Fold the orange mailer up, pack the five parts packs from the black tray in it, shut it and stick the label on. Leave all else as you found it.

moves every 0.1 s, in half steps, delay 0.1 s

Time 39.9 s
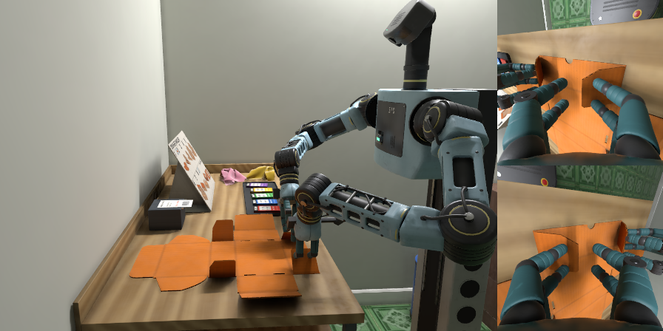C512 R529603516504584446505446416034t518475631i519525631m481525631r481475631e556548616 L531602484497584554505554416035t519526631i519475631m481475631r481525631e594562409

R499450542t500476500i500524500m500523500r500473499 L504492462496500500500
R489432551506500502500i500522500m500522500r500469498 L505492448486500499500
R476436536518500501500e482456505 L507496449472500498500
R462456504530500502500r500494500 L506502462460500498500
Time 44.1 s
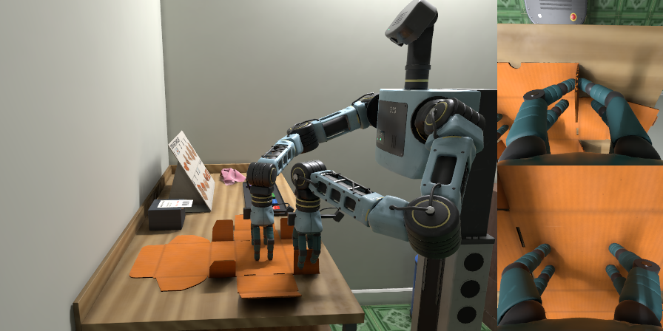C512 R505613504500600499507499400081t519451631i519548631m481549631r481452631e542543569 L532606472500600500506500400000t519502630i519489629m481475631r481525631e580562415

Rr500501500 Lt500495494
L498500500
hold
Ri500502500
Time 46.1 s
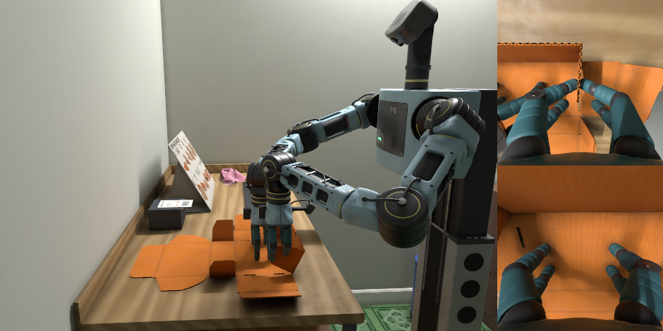C512 R505613504500600500507500400081t519451631i519549631m481549630r481452631e542543569 L513601472501600500505500400000t519505628i519491628m481475631r481525631e568560423

L464524498
L474520500
Rm500499500r500499500 L482512499
hold
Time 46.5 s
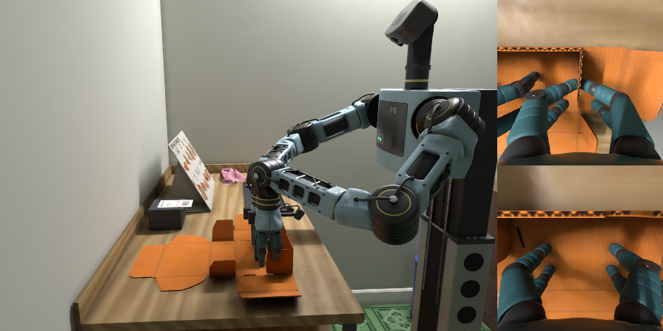C512 R505613504500600500507500400081t519452631i519549631m481549631r481452631e542543569 L507605472500600500505500400000t519505628i519491628m481475631r481525631e566560426

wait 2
Rt500502501
Rr500499500
Lt500499501i500509496
Li500503499
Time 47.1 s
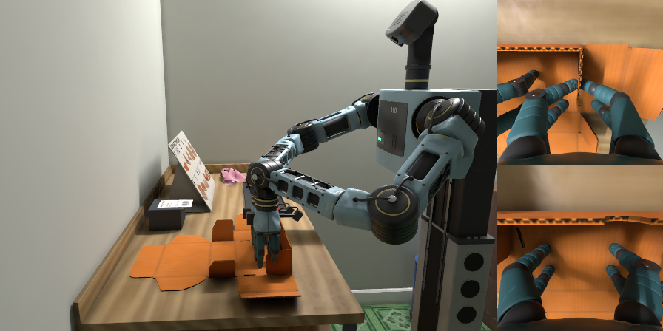C512 R505613504500600500506500400081t518452631i519549631m481549631r481452631e542543569 L506605472500600500505500400000t519505628i519491628m481475631r481525632e566560426

Rm500498500 Lt500501500i500499500m500499500r500501500
Rt500501500 Lt500502499i500496500m500496500r500504500
Ri500503501 L498496498t500504499i500495500m500494500r500506500
Rm500498501 L489464491t500517501i500487502
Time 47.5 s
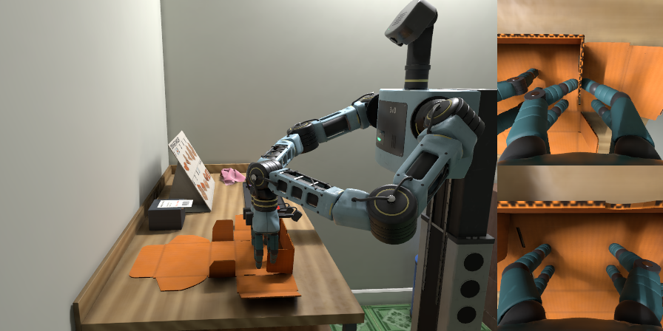C512 R505613504500600500506500400081t518452631i519548631m481549631r481451631e542543569 L506605472500600500505500400001t519507629i519490628m481474631r481526632e566560426

L475428482t500516502i500488503m500499500r500500499
L442418476i500490503m500504500r500496500
L414430475i500494502
L388456477t500502501m500504500
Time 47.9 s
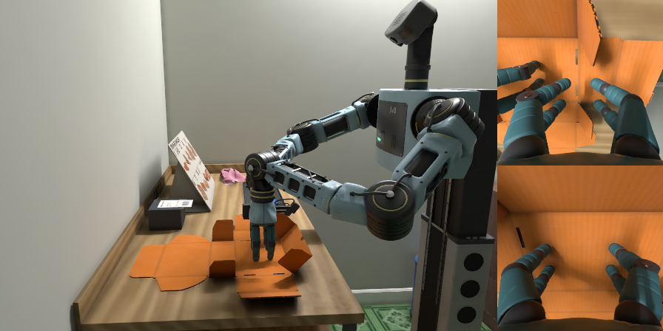C512 R505613504500600499506499400081t518452631i519548631m481549631r481451631e542543569 L502597470499600500506500400029t519523630i519478630m481471631r481529631e563557426

L379482481i500498500
L397520486
L425554491i500499500
L456574505
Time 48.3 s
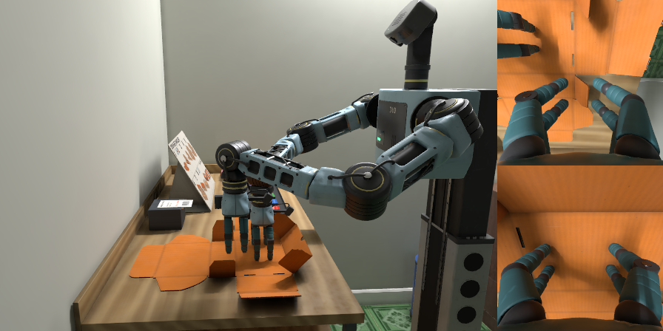C512 R505613504500600499506499400081t518451631i519548631m481549631r481451631e542543569 L485593467501600500506500400034t519525631i519475631m481474631r481526631e553549435

L477574517
Rt501501501 L491554521
L497532514
Ri500504500
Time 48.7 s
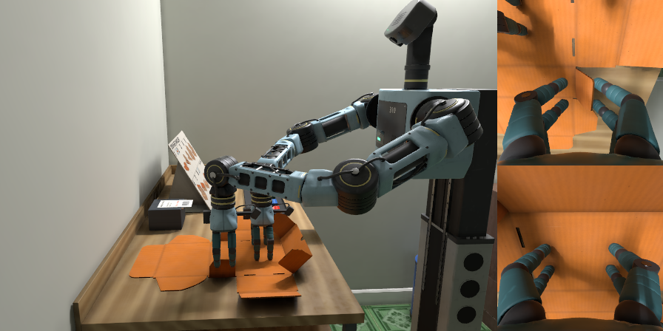C512 R505613504500600499506499400081t518451631i519548631m481549631r481451631e542543570 L480603468501600500506500400034t519525631i519475631m481474631r481526631e551550441

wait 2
Rr500500501
hold
Rm500499500
hold
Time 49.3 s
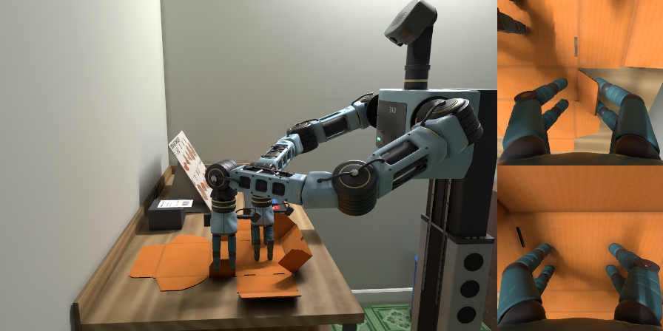C512 R505613504500600500507500400081t519451631i519548631m481549631r481451631e542543569 L480604469500600500506500400034t519525631i519475631m481474631r481526631e551550441

Rt500501500 L500502500
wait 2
L498502500t499510500i500491500m500507500r500492500
Lt499518500i500489500m500512498r500487498
Ri500504500 L498502500i500489500m500514496r500486496
Rr500500499 Lm500514496r500486496
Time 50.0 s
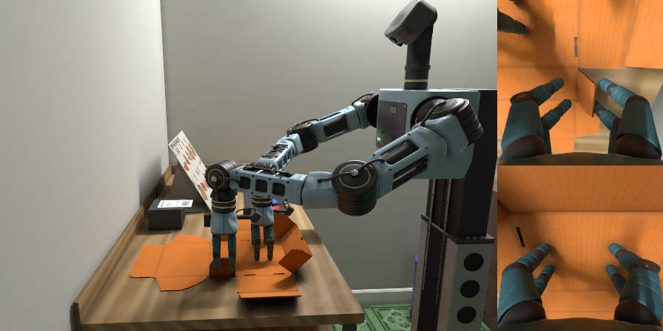C512 R505613504500600500507500400081t519452631i519548631m481549631r481451631e542543569 L480605469500600500506500400053t518537631i519468631m481481630r481518631e551550442

Lm500513495r500486495
Lm500513494r500487494
Lm500513494r500487494
Ri500504500 Lm500512493r500487493
Lm500512493
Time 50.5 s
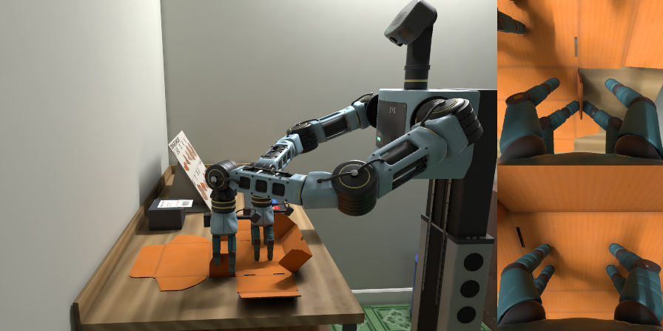C512 R505613504500600499506499400081t519452631i519549631m481549631r481451631e542543569 L480605469500600500506500400064t518543631i519463631m481493626r481508627e551550442

hold
Rr500500501
Rt500500501
hold
Rm500498501
Ri500505500
L504496506
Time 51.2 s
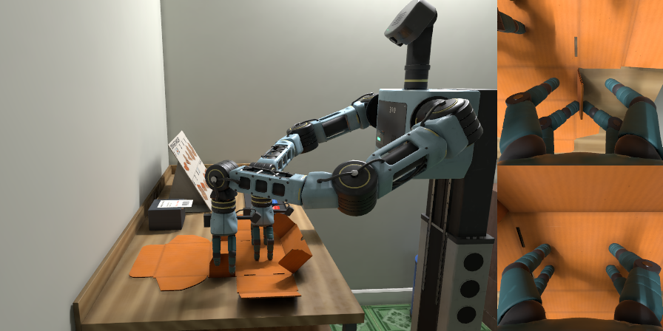C512 R505613504500600500506500400081t519451631i519548631m481549631r481451631e542543569 L480605469500600500506500400064t518543631i519463631m481493626r481507627e551550442

L511490509
Rr500501500 L521482509
L530478506
L540478506
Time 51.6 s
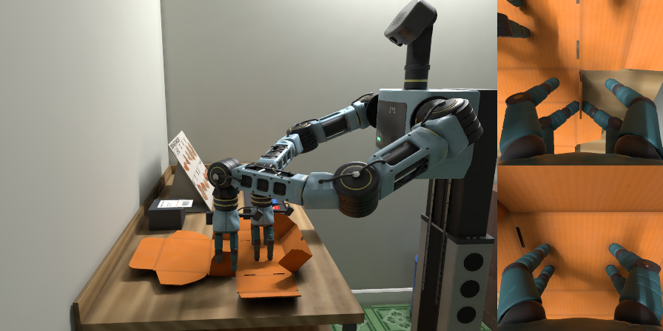C512 R505613504500600500506500400081t519451631i519548631m481549631r481451631e542543569 L482603470499600500506500400064t518543631i519463631m481493626r481507627e552551441

L548478505
L556484505
L562490504
L564498504
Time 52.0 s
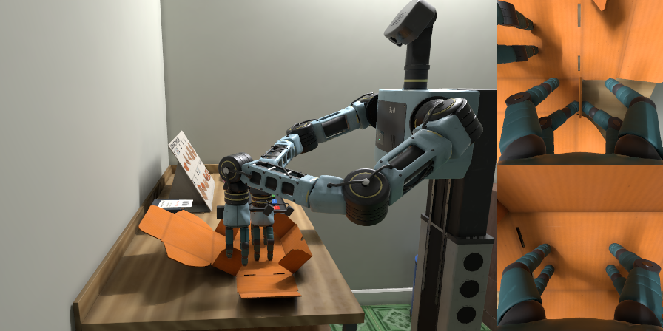C512 R505613504500600500506500400081t519451631i519549631m481549631r481451631e542542569 L489600471499600500506500400064t518543631i519463631m481493626r481507627e555553435

L564506504
L560514504
L556522505
L550526505
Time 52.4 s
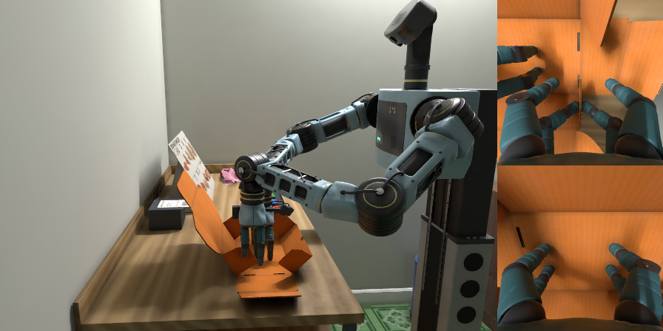C512 R505613504500600500506500400081t519451631i519549631m481549631r481451631e542543569 L498601471499600500506500400064t518543631i519463631m481494626r481508627e561557430

Rt500501500 L544528503
Rr500502500 L534528502
L526524502
L516518503
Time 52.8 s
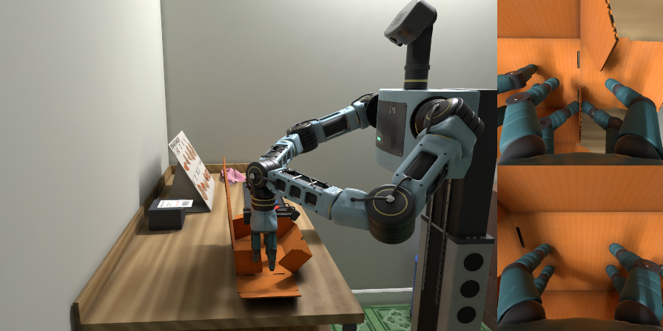C512 R505613504500600500506500400081t519451631i519549631m481549631r481451631e542543569 L505605472499600500506500400064t518543631i519463631m481494626r481508627e565560426

R502522504 L508514502
R502502504e498494502
R502476504e492482506
R502440502
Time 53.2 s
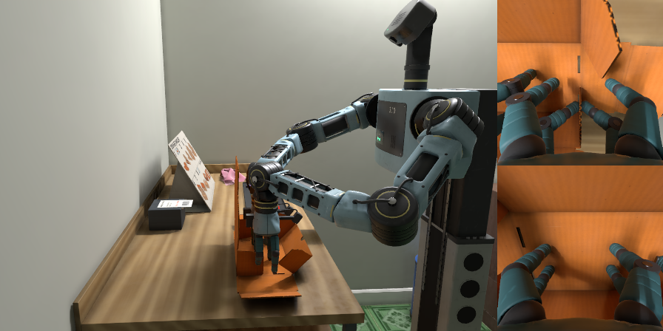C512 R505613505500600500506500400082t519452631i519550631m481549631r481452631e542542570 L506606472499600500506500400064t518543631i519463631m481494626r481507627e566560426

R502408502t500499500i500499500r500500501
R504418502i500497500m500501500r500499500
Ri500496500
hold
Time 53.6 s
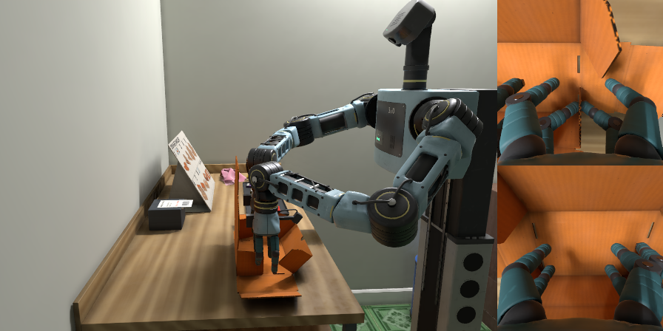C512 R505602505500600500506500400083t519451631i519551631m481547632r481452631e540537572 L506606472499600500506500400064t518543631i519463631m481493625r481507627e567561426

hold
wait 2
Rt500499500i500501500m500501499r500499500
Rt500495501i500505501m500506500r500495501
Rt500489501i500511501m500512501r500488501
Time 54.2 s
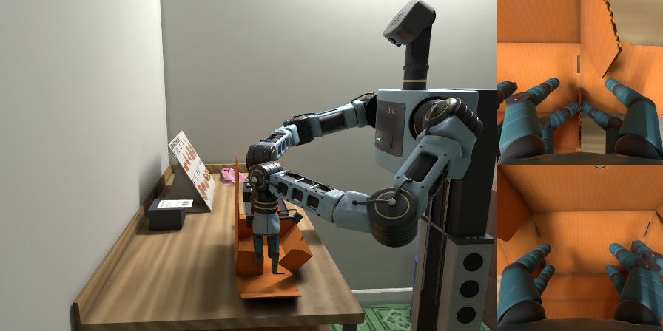C512 R505601505500600500506500400082t519451631i519549631m481549631r481451631e539536572 L506606472499600500506500400064t518543631i519463631m481493625r481507627e567561426

Rt500486500i500515500m500515500r500485500
Rt500488499i500513499m500513499r500487499
Ri500508499
hold
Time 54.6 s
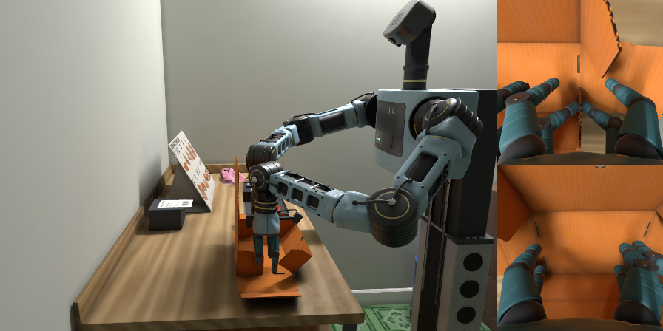C512 R505601505500600500506500400112t519436631i519564631m481564631r481436631e539536572 L506606472499600500506500400064t518543631i519463631m481493625r481507627e567561426

hold
hold
R536478498t500512500i500487500m500488500r500513500
R572458492
R605456487t500511500i500488500m500488500r500512500
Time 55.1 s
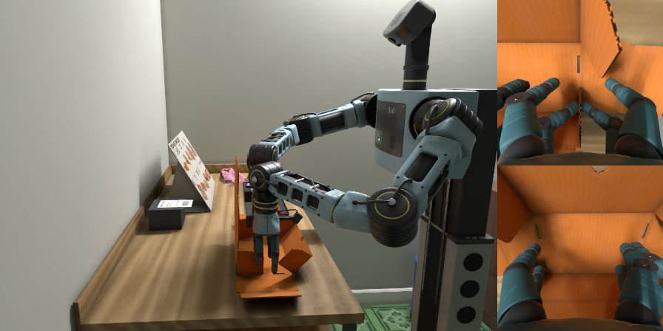C512 R507600504500600500506500400105t519440632i519561632m481561631r481439631e539536573 L506606472499600500506500400064t518543631i519463631m481493625r481507627e567561426

R625468486t500511500i500489500m500489500r500511500e497494522
R635482484t500505500i500497500m500497500r500503500e499498514
R639494483t500507501i500489501m500489501r500511501
R637508483t500503500i500496500m500496500r500504500
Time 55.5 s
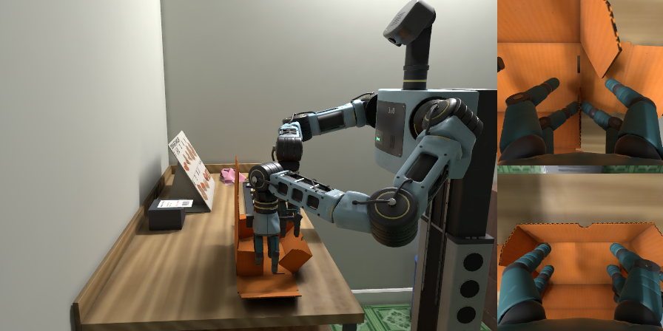C512 R525595502499600500506500400082t519451631i519550631m481550631r481450631e539535577 L506606472499600500506500400064t518543631i519463631m481493625r481507627e567561426

R625528484t500504500
R593562488t500500499i500499500m500499500r500501500
R554588493t500511499i500482499m500482499r500518499
R508572496t500501499i500498499m500498499r500501499
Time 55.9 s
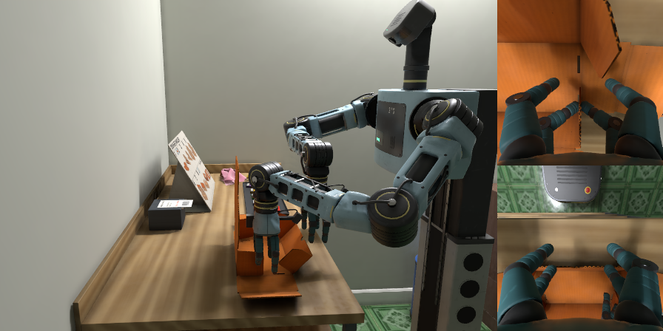C512 R543600499499600500506500400074t519455631i519545632m481546632r481455632e540538575 L506606472499600500506500400064t518543631i519463631m481493625r481507627e567561426

R474536498t500509500i500488499m500488499r500512499
R452498497t500496500i500507499m500507499r500493499
R442480498i500506500m500506500r500494500
R434478498m500508500r500492500
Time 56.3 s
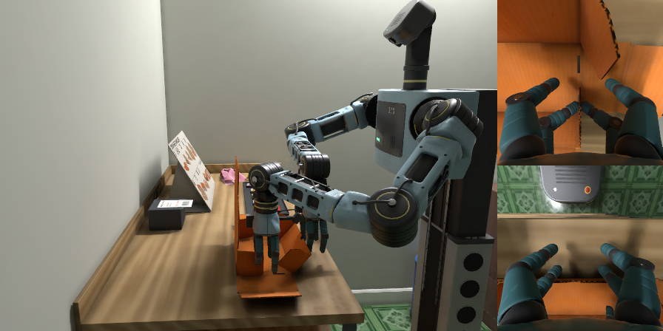C512 R540606498500600500506500400062t519460631i519538631m481538631r481462631e541542574 L506606472499600500506500400064t518543631i519463631m481493625r481507627e567561426

R436484498m500506500r500494500
R452488499t500499500m500505500r500496500
R472494500r500497500
hold
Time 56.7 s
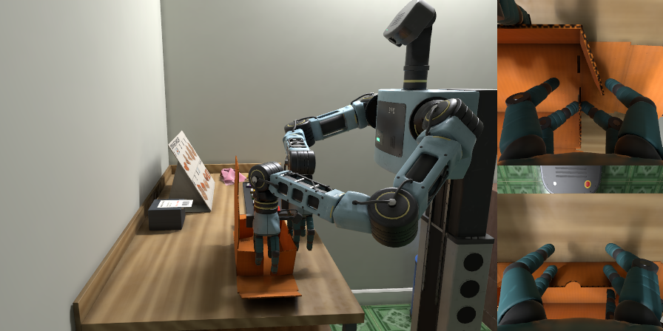C512 R531603498500600500506500400071t519457631i519544631m481545631r481455631e540540573 L506606472499600500506500400064t518543631i519463631m481493625r481507627e567561426

hold
hold
Rm500501500
Lt500491500i500509500
Lt500481501i500508502
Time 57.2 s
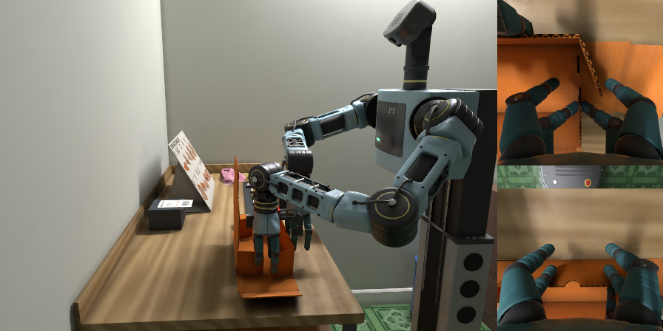C512 R530603498500600500506500400071t519456631i519544631m481545631r481454631e540540573 L506606472499600500506500400064t518543631i519463631m481493625r481507627e567561426

Rr500500499 Lt500484501i500514498
Lt500485501i500514497
Rm500501499r500501500 Lt500484500i500514497
Rm500500499 Lt500484499i500514496
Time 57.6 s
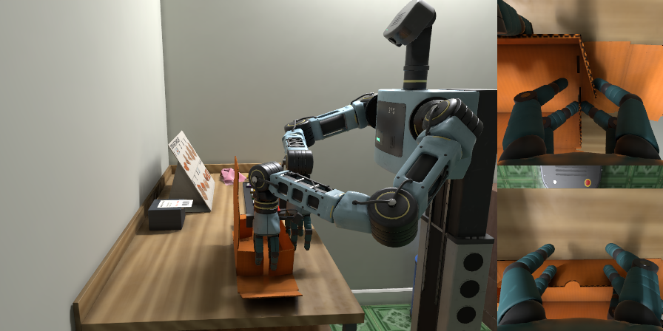C512 R530603498500600500506500400071t519456631i519544631m481545631r481455630e540540573 L506606472499600500506500400030t518524632i519478630m481493625r481507627e567561426

Lt500484497i500514495
Rr500501500 Lt501486496i500513495
Rm500501500 Lt501484494i500513494
Lt500498499i500512493
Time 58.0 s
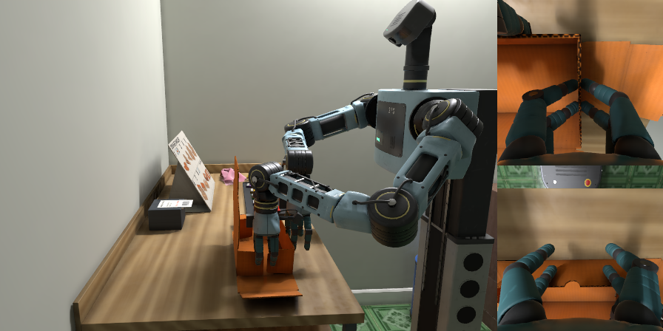C512 R530603498500600500506500400071t519456631i519544631m481544631r481455631e540540573 L506606472499600500506500400000t519507630i519491626m481493625r481507627e567561426

Lt500498499i500512493
hold
Lt500495498i500510495
Rm500502500 Lt500493498
Lt500491497
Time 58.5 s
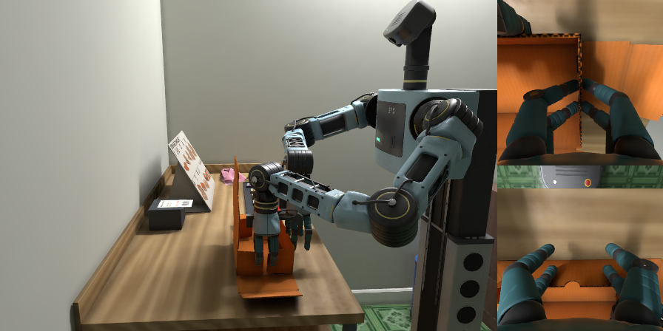C512 R530603498500600500506500400071t519456631i519544631m481544631r481456631e540540573 L506606472499600500506500400000t519508631i519493625m481493625r481507627e567561426

R506496506t500494500i500506500m500508500r500495500 Lt500489496
R530486532496502500500t500491500i500509500m500513500r500491500
R550474565492502500500m500514500e497490582
R546464603484500499500t500495500m500507500e504486634 Lt500499499
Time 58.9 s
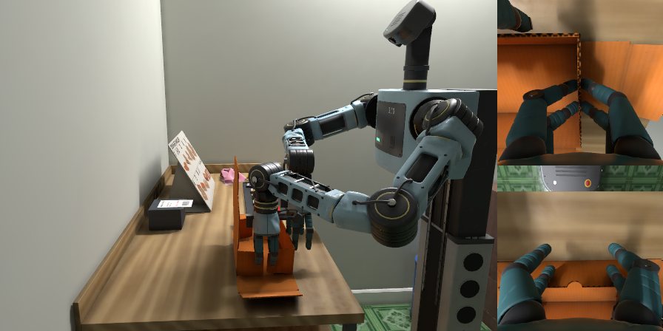C512 R531602500500600499506499400083t519450631i519549631m481552631r481451631e540540574 L506606472499600500505500400000t519506631i519492626m481493625r481507627e567561426

R526460629478500497500m500500501 Lt500499498
R505460644472500496500m500497500
R491460651470500496500m500497500 Lt500495497i500509495
R479462652468500496500 L502502500500500506500t500492496
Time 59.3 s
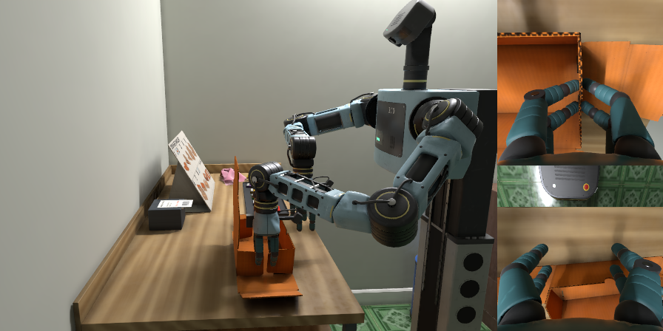C512 R535596518500599487506487401089t519447631i519552631m481554631r481447631e542538597 L506606472499600500506500400000t519509630i519494625m481493625r481507627e567561426

R467466648468500496500 L500500500499500512500t499489496i500508496
R442476636468500496500 L500500500499500512500
R417488619470500498500
R392502599470500498500 L500500500500500504500
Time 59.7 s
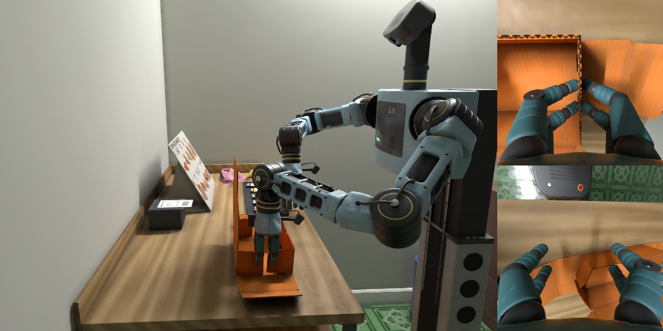C512 R529591540502595470505470405089t519447631i519553631m481553631r481447631e557535624 L506606472494600499506500400000t518506630i519492625m481493626r481507627e568561424

R375510584472500498500e521498519
R366516572474500500500e498506496
R370516564476500499500e483512481
R405512546482502501500e483512481
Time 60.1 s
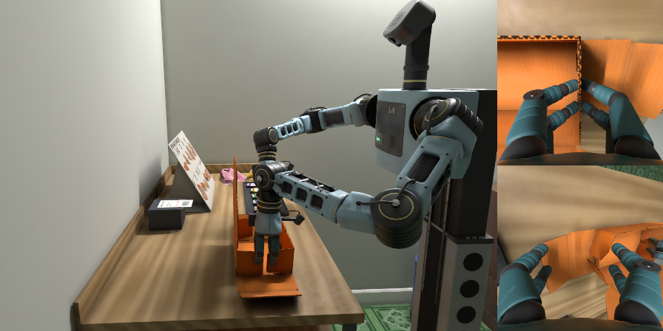C512 R510593552504590456505455411089t519447631i519553631m481553631r481447631e563534630 L505606472493600499506500400000t518506630i519492626m481493626r481507627e568561424

R445508525
hold
hold
R500498498500500502500
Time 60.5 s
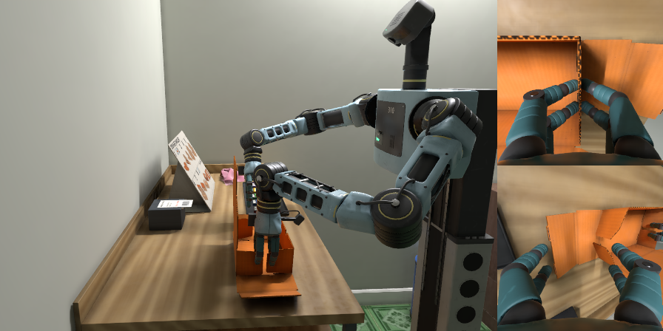C512 R501594557503586450505450414089t519447631i519553631m481553631r481447631e561536628 L505606472493600499506500400000t518506630i519492626m481493626r481507627e568561424

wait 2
R498524502500498500500
R494548502
R496566492496498500500
R499566480494498500500
